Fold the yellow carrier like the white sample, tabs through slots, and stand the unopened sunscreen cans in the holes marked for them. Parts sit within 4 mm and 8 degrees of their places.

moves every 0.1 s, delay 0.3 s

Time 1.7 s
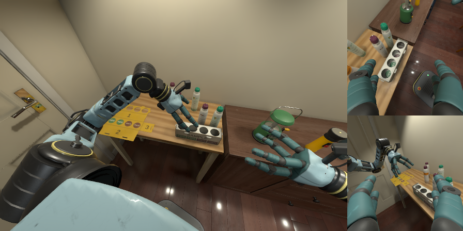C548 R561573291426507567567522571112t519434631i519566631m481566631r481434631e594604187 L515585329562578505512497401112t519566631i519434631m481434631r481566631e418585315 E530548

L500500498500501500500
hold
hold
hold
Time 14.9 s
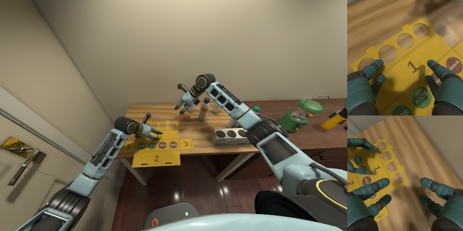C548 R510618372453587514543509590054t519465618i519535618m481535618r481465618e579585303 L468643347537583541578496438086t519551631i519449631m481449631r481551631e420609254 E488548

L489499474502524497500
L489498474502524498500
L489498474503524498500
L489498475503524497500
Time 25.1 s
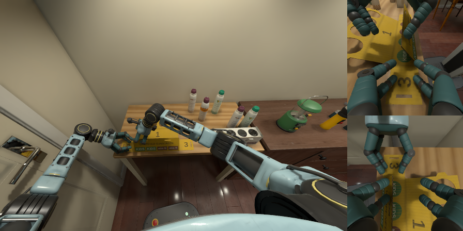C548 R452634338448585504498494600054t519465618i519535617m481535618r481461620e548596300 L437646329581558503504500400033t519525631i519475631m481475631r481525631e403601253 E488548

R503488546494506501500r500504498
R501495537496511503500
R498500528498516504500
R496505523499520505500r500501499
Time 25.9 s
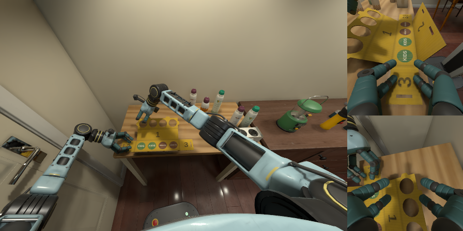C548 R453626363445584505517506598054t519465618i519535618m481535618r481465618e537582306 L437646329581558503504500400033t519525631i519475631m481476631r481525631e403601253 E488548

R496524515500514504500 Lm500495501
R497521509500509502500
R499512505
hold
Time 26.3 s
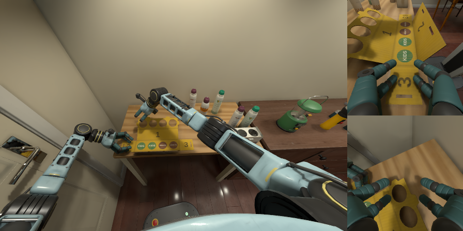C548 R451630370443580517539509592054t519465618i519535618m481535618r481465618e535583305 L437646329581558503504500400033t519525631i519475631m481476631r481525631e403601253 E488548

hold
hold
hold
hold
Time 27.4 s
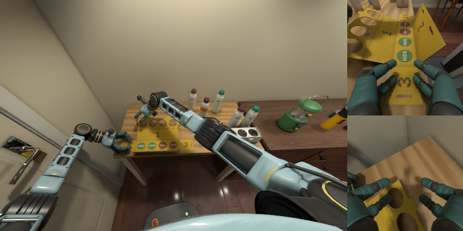C548 R451634372443580520544509589054t519465618i519535618m481535618r481465618e532583304 L437646329581558503504500400033t519525631i519475631m481475631r481525631e403601253 E488548

R500502501 L501508499
R500508505497500500500 L501503499r500502501
R500515507495500500500 L501497499
R501516500495500500500 L508496500
R502513489 L518497502m500494502
R504507482 L520503501m500499500r500499500
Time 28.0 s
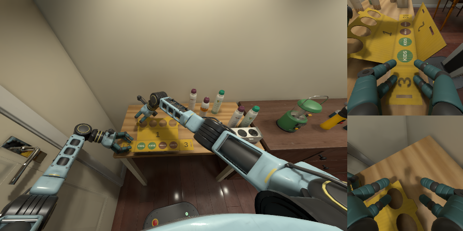C548 R451635372443580519544510589054t519465618i519535618m481535618r481465618e531582304 L438646329581558504504501400033t519525631i519475631m481476631r481525631e403601252 E488548

R504503479e524524497 L514510500m500503499
R503495480502499500500 L506511499m500505499
R501485482503499500500 Lm500505499
R502476481504496501500 Lm500506499r500499500
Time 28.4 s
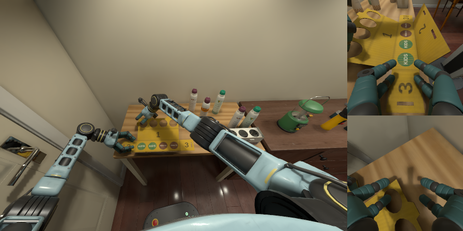C548 R451640370443581516544514589054t519465618i519535618m481535618r481465618e530582302 L442645329581559503504500400033t519525631i519475631m481470632r481527632e405602251 E488548

R504469477503491502500 Lm500507499r500498500
R505467472503487502500 Lm500507499
R505469469502485501500t500499501i500502501m500501501r500499501 Lm500508499r500497500
R505473465502485499500m500502501 L502510497r500496501
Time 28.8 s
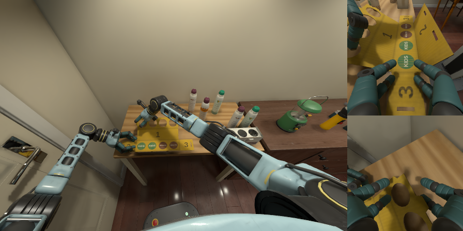C548 R451636365443580518543511590054t519465618i519535618m481535618r481465618e539589303 L443646330581558504504501400033t519525631i519475631m481471631r481527631e405602253 E488548

R505477462501485497500t500497504i500504505m500505505r500496505 Lm500509500
R506481459501485496500t500497505m500505506 Lr500495501
R507483458501484495500t500497504i500503505m500504507r500496505e513499502 Lm500510499
R508486457502484495500t500496506i500504506m500504508r500496506e513499502 Lm500511499r500495500
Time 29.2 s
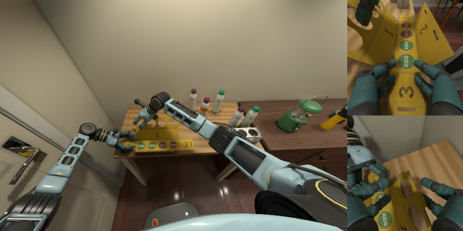C548 R453625354439579512528508596056t519464618i519536618m481536618r481464618e547592303 L442646330581558503504501400033t519525631i519475631m481472631r481527631e405602253 E488548

R508489457503484494500t500497505i500503506m500502508r500497506 Lr500494500
R508493459504487495500t500496507i500504507m500502509r500496507 Lm500512498
R507497464504489496500m500499507r500498505 Lm500513498
R505501469505493497500 Lr500493500
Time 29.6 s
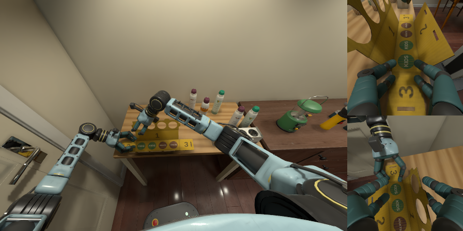C548 R455619339443582503511504599064t519460624i519540624m481544626r481459624e553592303 L442646330581559504504501400033t519525631i519475631m481471632r481527631e405602253 E488548

R503506474505496498500m500495503 Lm500514498
R501509478506498500500i500500501m500493502 Li500497501r500493500
R500512480506499500500m500492501 Lm500514497
R501515482507500500500m500491499 Li500493502m500514497
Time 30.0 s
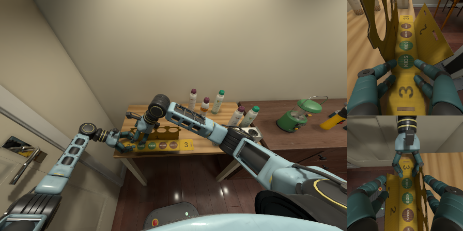C548 R458617326447585501498498600072t519456630i519544630m481550634r481456630e556594302 L442646330581559503504501400031t519525631i519477630m481472632r481526631e405602253 E488548

R502517484507500500500m500490498 Li500490502
R507520486507500501500m500490498 Li500488503
R514521489507500501500m500491498 Li500487502
R523521492507500500500m500491498 Li500485503m500494502
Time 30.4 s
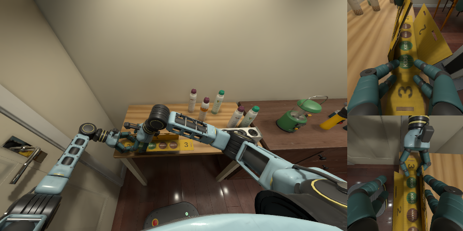C548 R458621319447584508496489599072t519456631i519544631m481549634r481456631e559597300 L442646330581558503504501400027t519525631i519482630m481477631r481525631e405602253 E488548

R528521495506500500500 Li500484503m500490502r500498501
R529520498505500500500 Li500484503m500489502r500499501
R526519501505500500500 Li500484502m500488502
R521513505m500494499 Li500484502m500488502r500501501
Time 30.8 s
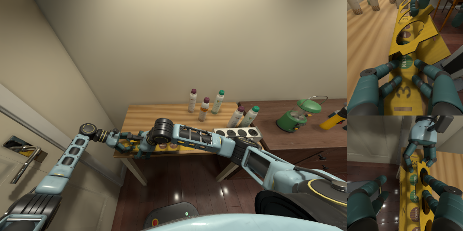C548 R462627315446583516496479598072t519456631i519544631m481544632r481456631e565600297 L443646330581558503504499400028t519525631i519481630m481486629r481522631e405602254 E488548

R517507507e518495498 Li500483502m500487503
R513503508 L499505503m500486503r500503502
L497499503t500502500i500481501m500484503r500506502
L486493501501500503500t500514499i500470497m500470500r500520501
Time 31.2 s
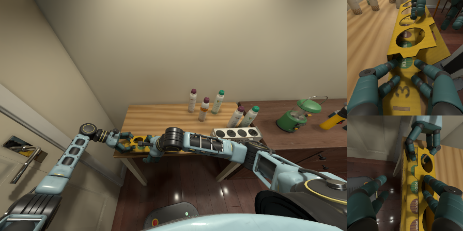C548 R471632314446581521495473596072t519456631i519544631m481544631r481456631e575601293 L443646330581558502503499400030t519525631i519478631m481482629r481521630e405602254 E488548

R502501502m500494500 L474487499502500506500t500526500i500458493m500456496r500537499
L473481496503499511500t500535500i500456491m500453492r500542498
Rm500498501 L481478493505499516500t500527500i500479498m500476498r500528499
Rm500500501 L494476492507499518500i500495502m500491501r500517499
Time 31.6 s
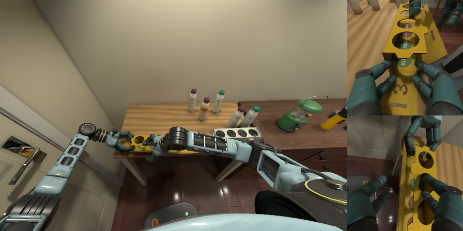C548 R474633315446581521495472596072t519456631i519544631m481542630r481456631e578599292 L441645329581559503504500400048t519528631i519464632m481469632r481526632e404602252 E488548

Rm500501501 L505473493509499518500t500508499i500506504m500503503
Rm500502501 L519469492512499515500i500506504
Rm500503501 L529465491515499512500
Rm500503501 L527472491513499507500
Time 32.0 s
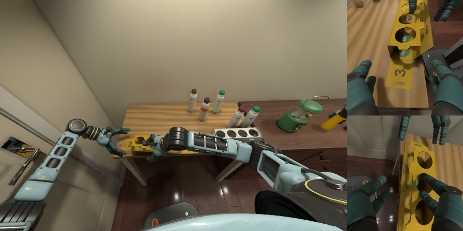C548 R474633315446582521496472596072t519456631i519544631m481539631r481456631e579599292 L434639328570571507504506400112t519562631i519428627m481430628r481564631e398599247 E488548

Rm500503500 Lm500501501r500499500
Rm500503500 L507494498
hold
Rm500502500
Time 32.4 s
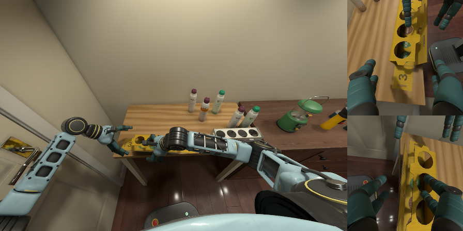C548 R474633315446582521496473596072t519456631i519544631m481542631r481456631e578599292 L441628325557580520504522403112t519566631i519434631m481433630r481567631e394598240 E488548

hold
hold
hold
R500501500500500500500 L500501499
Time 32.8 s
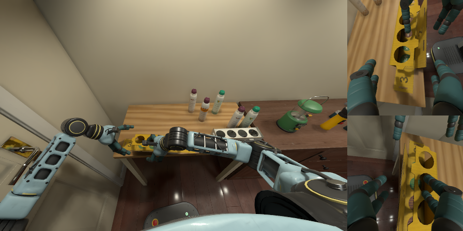C548 R474633315446582521496473596072t519456631i519544631m481544631r481456631e578599292 L443627325557579522504524403112t519566631i519434631m481434631r481566631e394598240 E488548

hold
L500500500500500501500
L500500500
hold
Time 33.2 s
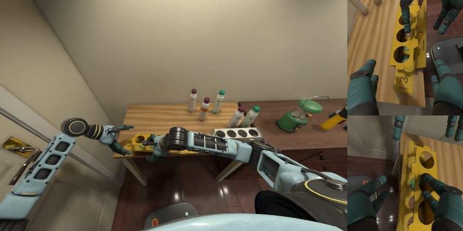C548 R474633315446582521496472596072t519456631i519544631m481545631r481456631e578600292 L443627325557579522504524403112t519566631i519434631m481434631r481566631e394598240 E488548

hold
hold
R499502501500505500500 L520511502500505500500
R497503501500509500500 L535523505499509500500
R497503501500509501500m500499500 L534528512492509500500
